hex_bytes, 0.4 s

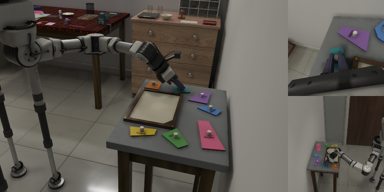R 176 479 983, 70 71 13, 18 0 -98, 12. Base. Camera 1262, 2 48 88, 100 -3 0

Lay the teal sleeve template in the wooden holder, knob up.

8B184A6C97F77FE80AFFF800800800
